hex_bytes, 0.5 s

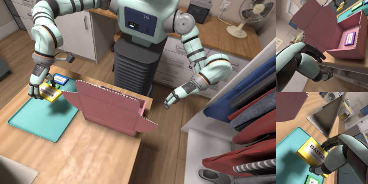R -286 484 322, -1 100 -1, -43 -1 -90, 50, tips 13 9 105, 18 71 105, 4 71 105. L 192 446 283, -18 98 -11, 83 21 52, 34, tips 13 -16 104, 18 -62 106, 3 -62 105. Base. Camera 1439, 11 80 59, 99 -14 0

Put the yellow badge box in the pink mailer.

C1246B67A80080774990A8008008008008008008008008008027FF7FF80080080094F800800800800800800800800800800800800
